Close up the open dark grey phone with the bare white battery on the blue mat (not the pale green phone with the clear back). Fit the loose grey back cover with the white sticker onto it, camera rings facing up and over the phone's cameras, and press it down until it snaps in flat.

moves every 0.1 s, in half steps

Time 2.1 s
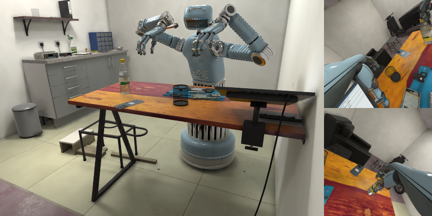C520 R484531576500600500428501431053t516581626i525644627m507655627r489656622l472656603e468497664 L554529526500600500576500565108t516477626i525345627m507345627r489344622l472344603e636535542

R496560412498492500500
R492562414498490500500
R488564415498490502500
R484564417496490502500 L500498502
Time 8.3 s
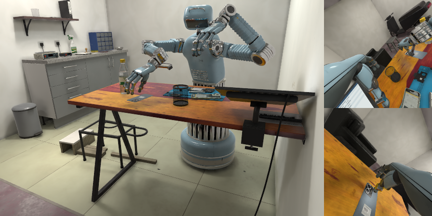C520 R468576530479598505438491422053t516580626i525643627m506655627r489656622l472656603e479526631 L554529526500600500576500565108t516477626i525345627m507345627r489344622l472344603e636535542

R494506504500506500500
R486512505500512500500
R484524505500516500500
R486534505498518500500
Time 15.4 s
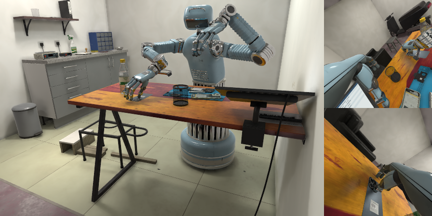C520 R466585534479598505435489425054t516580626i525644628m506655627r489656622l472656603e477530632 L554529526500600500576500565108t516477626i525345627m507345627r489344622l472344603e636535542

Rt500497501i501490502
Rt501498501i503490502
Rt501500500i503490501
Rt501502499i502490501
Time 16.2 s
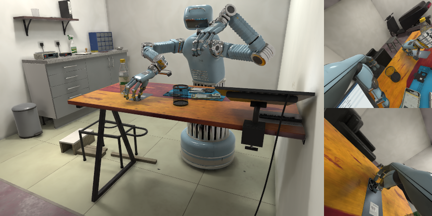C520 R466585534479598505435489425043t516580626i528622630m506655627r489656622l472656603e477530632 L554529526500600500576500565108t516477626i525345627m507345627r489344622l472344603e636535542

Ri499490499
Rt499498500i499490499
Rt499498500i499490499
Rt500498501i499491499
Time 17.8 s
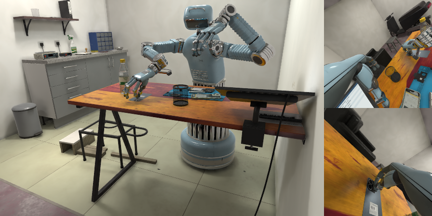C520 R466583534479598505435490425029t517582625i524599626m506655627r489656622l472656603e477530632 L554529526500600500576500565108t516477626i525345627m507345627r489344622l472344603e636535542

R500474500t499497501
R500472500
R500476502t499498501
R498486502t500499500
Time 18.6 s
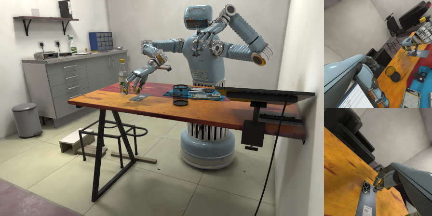C520 R466578534479598505435490425030t516581626i524598626m506655627r489656622l472656603e477526633 L554529526500600500576500565108t516477626i525345627m507345627r489344622l472344603e636535542

Rt500499500i499509502
Rt500499500i499509502
Rt500501500i499509502
Rt500501500i500509501
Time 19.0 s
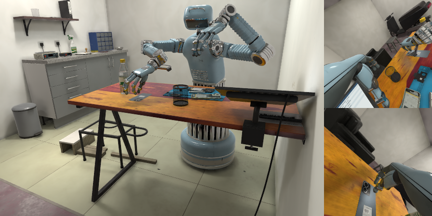C520 R466578534479598505435490425036t516581626i523610629m506655627r489656622l472656603e477526633 L554529526500600500576500565108t516477626i525345627m507345627r489344622l472344603e636535542

Ri500510501
Ri500510501
Ri500510500
Ri501510500
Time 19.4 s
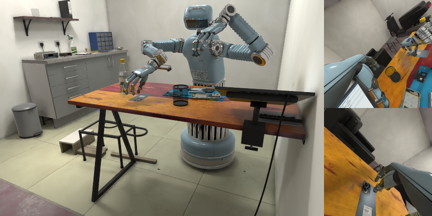C520 R466578534479598505435490425043t516580626i523623629m506655627r489656622l472656603e477526633 L554529526500600500576500565108t516477626i525345627m507345627r489344622l472344603e636535542

Ri501510500
Ri501510499
Ri500510499
Ri500510498
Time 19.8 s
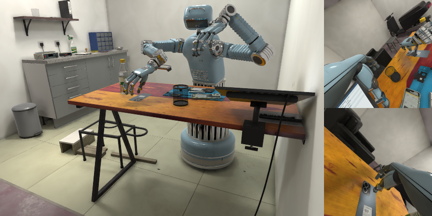C520 R466578534479598505435490425049t516580626i524635629m506655627r489656622l472656603e477526633 L554529526500600500576500565108t516477626i525345627m507345627r489344622l472344603e636535542

R500500502i500509499
R500510504500494498500i501507499
R498522506500490498500
R498530506500490500500
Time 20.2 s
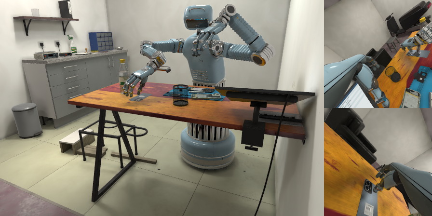C520 R465581534479598504439490422053t516580626i525644627m506655627r489656622l472656603e475527634 L554529526500600500576500565108t516477626i525345627m507345627r489344622l472344603e636535542

R500530504500492500500
R500520502
R500512502
hold
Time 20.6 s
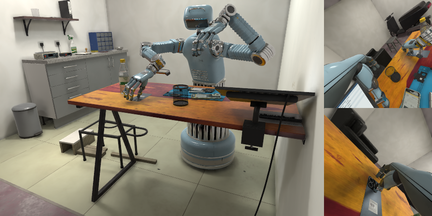C520 R465585535479598503441490420053t516581626i525644627m506655627r489656622l472656603e475530636 L554529526500600500576500565108t516477626i525345627m507345627r489344622l472344603e636535542

hold
Rt500499500
R500502500t500497501
Rt500496501i500494500
Rt501497501i501490502
Rt502499500i503490502
Rt502501500i503490501
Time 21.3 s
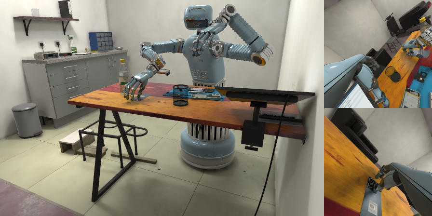C520 R465585535479598503441490420051t516578627i526635629m506655627r489656622l472656603e475530636 L554529526500600500576500565108t516477626i525345627m507345627r489344622l472344603e636535542

Ri502490501
Rt500498501i500490501
Rt499498500i499490500
Rt498499500i499490500
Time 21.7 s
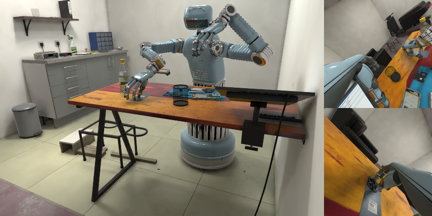C520 R465585534479598503441490420044t517579627i528623630m506655627r489656622l472656603e475530636 L554529526500600500576500565108t516477626i525345627m507345627r489344622l472344603e636535542

Rt497498500i499490499
Rt497498500i499490499
Rt499500500i499490499
Rt501499501i499491499
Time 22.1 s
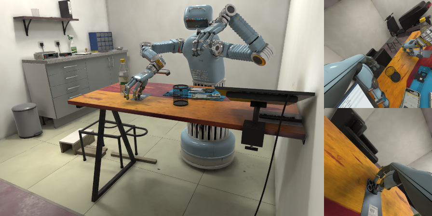C520 R465585534479598503441490420043t513576627i527613628m506655627r489656622l472656603e475530636 L554529526500600500576500565108t516477626i525345627m507345627r489344622l472344603e636535542

Rt503499501i499491498
Rt505499501
R500508502t506501500
R500510502t505499500
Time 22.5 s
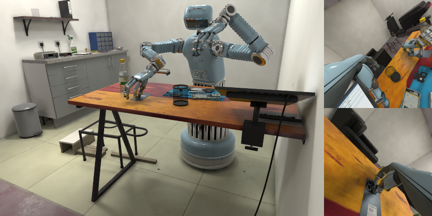C520 R465584535479598503441490420039t517575628i526605627m506655627r489656622l472656603e475530636 L554529526500600500576500565108t516477626i525345627m507345627r489344622l472344603e636535542

Rt503499500
Rt499499500
R500506500t496499500
R500504500t494499500
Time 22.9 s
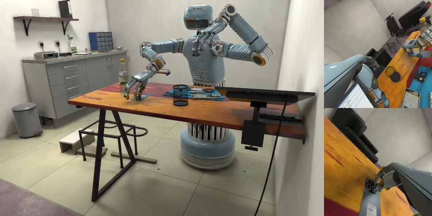C520 R465585534479598503441490420038t517576627i526605627m506655627r489656622l472656603e475530635 L554529526500600500576500565108t516477626i525345627m507345627r489344622l472344603e636535542

R500502502t494499500
R500498502t495500500
R500494502t498499500
R500488502t502499500
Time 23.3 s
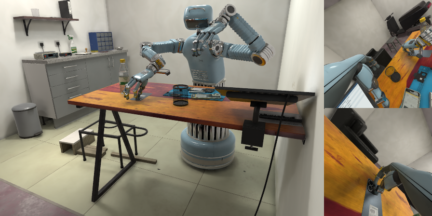C520 R465585535479598504441490420039t511575627i526605627m506655627r489656622l472656603e475530636 L554529526500600500576500565108t516477626i525345627m507345627r489344622l472344603e636535542

R500480500t504499500
R500476500
R500474500
R500474500
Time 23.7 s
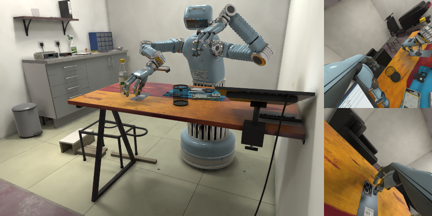C520 R465581535479598503441490420040t514574627i526605627m506655627r489656622l472656603e474527636 L554529526500600500576500565108t516477626i525345627m507345627r489344622l472344603e636535542

R500484502t501500501
hold
R500500500
hold
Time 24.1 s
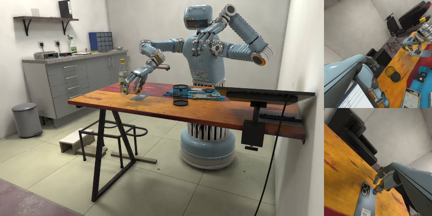C520 R465578535479598503441490420039t515574628i526605627m506655627r489656622l472656603e474526636 L554529526500600500576500565108t516477626i525345627m507345627r489344622l472344603e636535542

Ri499504500
Ri499510501
hold
Ri498510501
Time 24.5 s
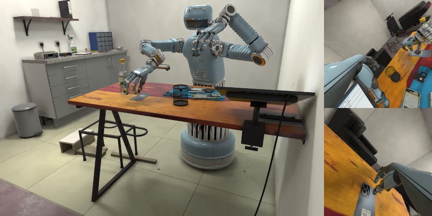C520 R465578534479598503441490420044t515574628i525613627m506655627r489656622l472656603e474526636 L554529526500600500576500565108t516477626i525345627m507345627r489344622l472344603e636535542

Ri499510501
Ri499510500
Ri500510500
Ri500510500
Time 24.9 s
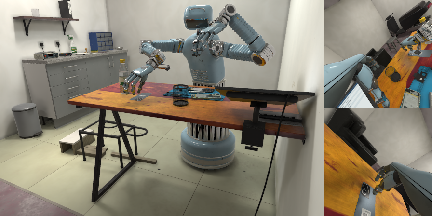C520 R465578534479598503441490420050t515574628i524625628m506655627r489656622l472656603e474526636 L554529526500600500576500565108t516477626i525345627m507345627r489344622l472344603e636535542

Ri501510499
Ri501510499
Ri501509499
hold
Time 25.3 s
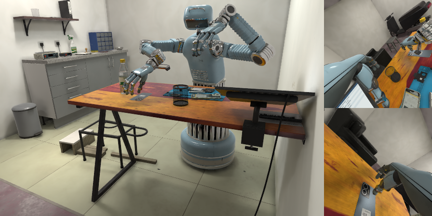C520 R465578534479598503441490420056t515574628i525636627m506655627r489656622l472656603e474526636 L554529526500600500576500565108t516477626i525345627m507345627r489344622l472344603e636535542

Ri500505500
Rt501506498i500504500
hold
hold
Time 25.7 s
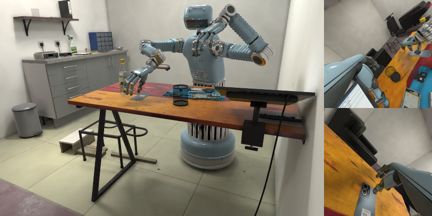C520 R465578534479598503441490420055t516578626i525643627m506655627r489656622l472656603e474526636 L554529526500600500576500565108t516477626i525345627m507345627r489344622l472344603e636535542

Rt500501500
hold
hold
Rt500501500
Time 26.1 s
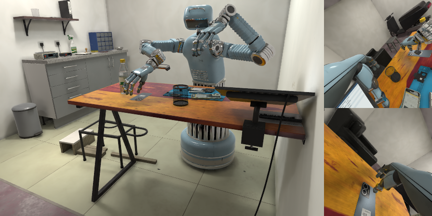C520 R465578534479598503441490420053t516580626i525643627m506655627r489656622l472656603e474526636 L554529526500600500576500565108t516477626i525345627m507345627r489344622l472344603e636535542

hold
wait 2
R504504506500498500500
R508510510500496500500
R507518512500494500500
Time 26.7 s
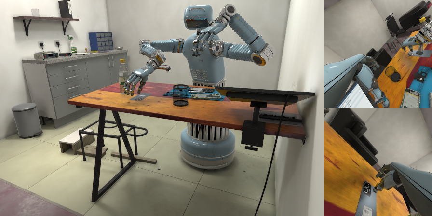C520 R466579536479598503442490419053t516580626i525643627m506655627r489656622l472656603e474526637 L554529526500600500576500565108t516477626i525345627m507345627r489344622l472344603e636535542

R508526510500494500500
R506526506500496500500
R504518502
R502512500500498500500
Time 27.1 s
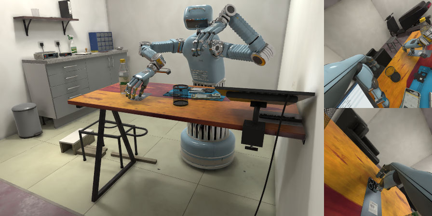C520 R467584537479598503444490417053t516580626i525643627m506655627r489656622l472656603e473529638 L554529526500600500576500565108t516477626i525345627m507345627r489344622l472344603e636535542

R500508500
R500504502
hold
Rt500498500
Rt499497501
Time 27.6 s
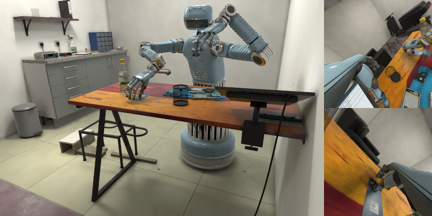C520 R467585537479598502445490417053t516581626i525643627m506655627r489656622l472656603e473529638 L554529526500600500576500565108t516477626i525345627m507345627r489344622l472344603e636535542

Rt499495501
R500502500t500497501
hold
Rt501498501
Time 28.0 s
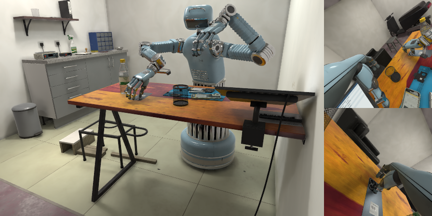C520 R467585537479598502445490417056t515578627i525643627m506655627r489656622l472656603e473529638 L554529526500600500576500565108t516477626i525345627m507345627r489344622l472344603e636535542

Ri500491502
Rt502500500i502490502
Rt502503499i503490502
Rt502505498i503490501
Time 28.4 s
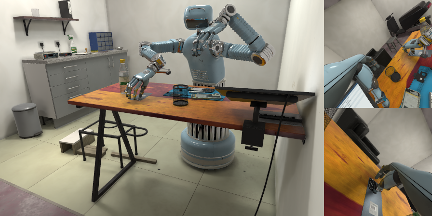C520 R467585537479598502445490417050t516578627i527634629m506655627r489656622l472656603e473529638 L554529526500600500576500565108t516477626i525345627m507345627r489344622l472344603e636535542

Rt501502499i502490501
Rt499498501i500490501
Rt499498501i499490500
Rt498498501i499490500
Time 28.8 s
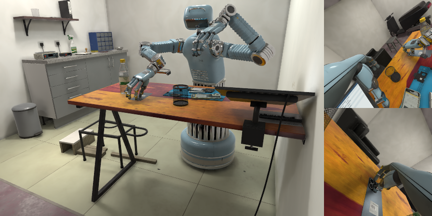C520 R467585537479598502445490417044t516579626i528623630m506655627r489656622l472656603e473529638 L554529526500600500576500565108t516477626i525345627m507345627r489344622l472344603e636535542

Rt499498500i499490499
Ri499490499
Rt501501500i499490499
Rt501499501i498491499
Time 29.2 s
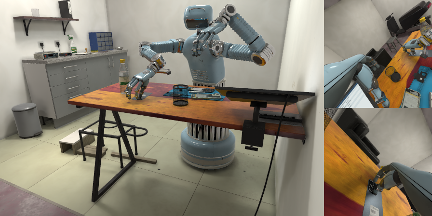C520 R467585537479598502445490417044t514575627i528616630m506655627r489656622l472656603e473529638 L554529526500600500576500565108t516477626i525345627m507345627r489344622l472344603e636535542

Rt502498501i498491499
R500506502t503501500
R500508502
R500510502
L500500500
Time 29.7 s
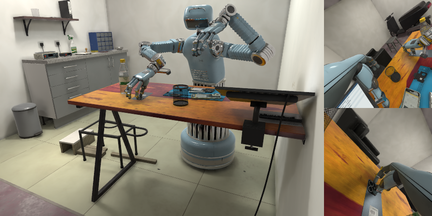C520 R467585537479598502445490417044t515574628i526612629m506655627r489656622l472656603e473529638 L554529526500600500576500565108t516477626i525345627m507345627r489344622l472344603e636535542

hold
R500506502
R500504502
R498502500
R498500500
R500496500
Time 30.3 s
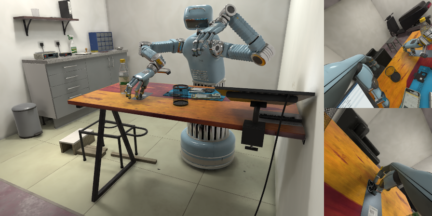C520 R467584537479598503445490417044t516574628i526612629m506655627r489656622l472656603e473529638 L554529526500600500576500565108t516477626i525345627m507345627r489344622l472344603e636536542

R500494502
Rt500508498
R500498500500500500500t499513496i499494499
Rt498515495i499493499
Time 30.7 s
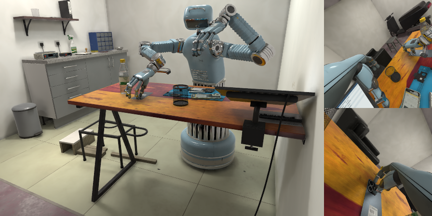C520 R467584537479598503445490417044t516574628i527613629m506655627r489656622l472656603e473529638 L554529526500600500576500565108t516477626i525345627m507345627r489344622l472344603e636535542

Rt500516495
R502496502t502514495
R502492502500496500500t502502499
R502486502500490500500t501493503
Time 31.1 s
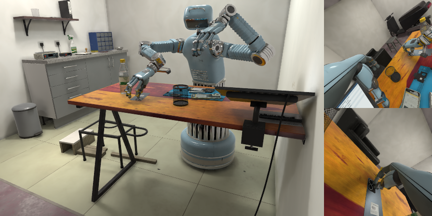C520 R467583537479598503445490417024t515591622i525606628m506655627r489656622l472656603e472528639 L554529526500600500576500565108t516477626i525345627m507345627r489344622l472344603e636535542

R504480502500486500500t501491504
R510476504500482500500t500495502
R520472509500478500500t500497501
R529470513500474500500
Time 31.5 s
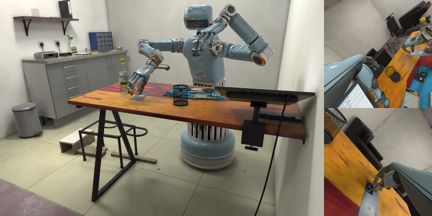C520 R470578538478598500458490410032t516582625i525606628m506655627r489656622l472656603e470525643 L554529526500600500576500565108t516477626i525345627m507345627r489344622l472344603e636536542

R545468518500470500500
R559472523500466498500
R571476525500464498500
R581480528500466500500
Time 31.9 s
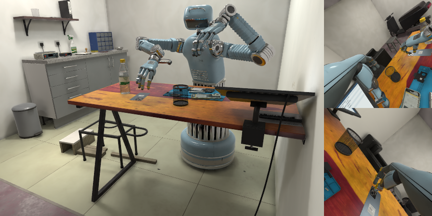C520 R482572542479598494482490402033t516581626i525606628m506655627r489656622l472656603e466520650 L554529526500600500576500565108t516477626i525345627m507345627r489344622l472344603e636536542

R589486530500468500500
R591490530500468498500
R589492530500468498500
R591496530500470500500
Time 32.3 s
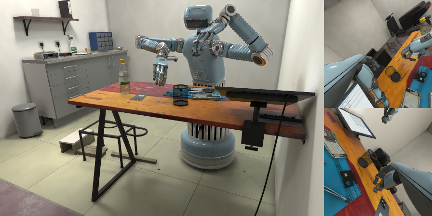C520 R499570547481598489503490401033t516581626i525606628m506655627r489656622l472656603e465518654 L554529526500600500576500565108t516477626i525345627m507345627r489344622l472344603e636536542

R593500531502472500500
R591502528502472498500
R591504526500472498500
R591506526500472498500
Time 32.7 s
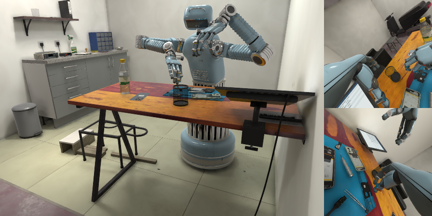C520 R522570554484598485527490404033t516581626i525606628m506655627r489656622l472656603e466518651 L554529526500600500576500565108t516477626i525345627m507345627r489344622l472344603e636535542

R591506526500472500500
R591506524500472500500
R591508524500472498500
R591512522502472498500
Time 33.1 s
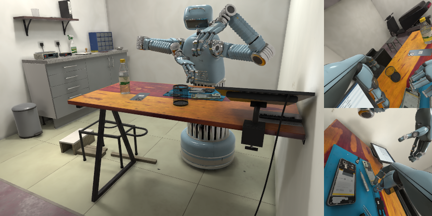C520 R542572559488598482547490412034t516581626i525606628m506655627r489656622l472656603e469520645 L554529526500600500576500565108t516477626i525345627m507345627r489344622l472344603e636535542

R589514520500470500500
R587512518500470500500
R577512514500472500500
R564512509500474498500
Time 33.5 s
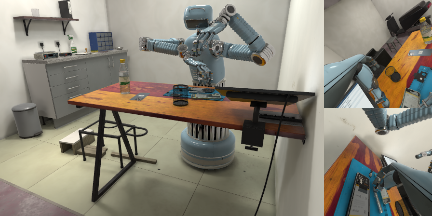C520 R561575563491598480565490424034t516581626i525606628m506655627r489656622l472656603e475521636 L554529526500600500576500565108t516477626i525345627m507345627r489344622l472344603e636535542

R550510506500478498500
R538508504500484498500e515492481
R526506501500488500500
R516504501500492500500
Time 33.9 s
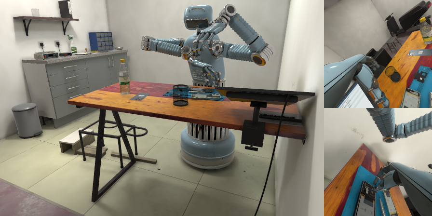C520 R570577563494598479574490434034t516581626i525606628m506655627r489656622l472656603e478520631 L554529526500600500576500565108t516477626i525345627m507345627r489344622l472344603e636535542

hold
hold
R500498500
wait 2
R502498502
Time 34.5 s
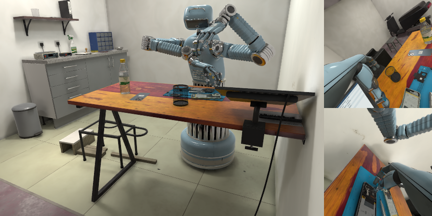C520 R571577563495598479575490435034t516581626i525606628m506655627r489656622l472656603e479520631 L554529526500600500576500565108t516477626i525345627m507345627r489344622l472344603e636535542

hold
hold
hold
R500498500 L500498502
R500490500e502494504 L502490502e504490502
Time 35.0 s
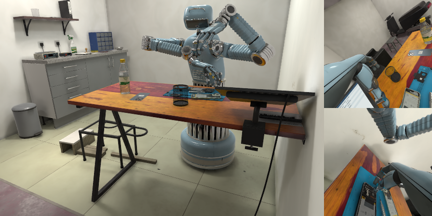C520 R571576563495598479575490435034t516581626i525606628m506655627r489656622l472656603e479520631 L554528526500600500576500565108t516477626i525345627m507345627r489344622l472344603e636535542

R500478502498498500500e504484508 L502478502e508476506
R502468502e505472512 L502466504e512462509
R500462502500500502500e509462512 L502460504498500502500e514454511
R500452502e511450515 L502452502e514446511
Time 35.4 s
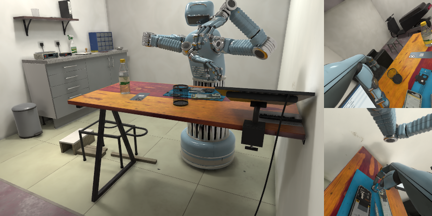C520 R571569563494597479576490436034t516581626i525606628m506655627r489656622l472656603e480513633 L555521527500600499576501565108t516477626i525345627m507345627r489344622l472344603e638528544

R500448502e511444517 L502446502e512438511
R500448500e511444517 L500446502e512436511
R500454500e511448515 L500454502e512444511
R500458500e511450513 L500458500e512448511
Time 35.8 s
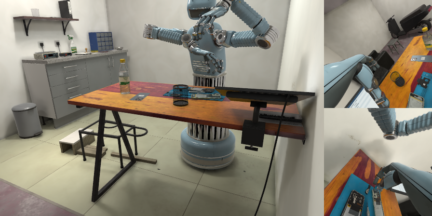C520 R571559563494597479576490435034t516581626i525606628m506655627r489656622l472656603e483501636 L555510527500600499576501565108t516477626i525345627m507345627r489344622l472344603e641514546

R500460502e509452512 L500458500e512450511
R500460502e509454512 L500460502e510452508
R500458500e509452512 L500460502e508452508
R500460500e512454511 L500460500e508452508
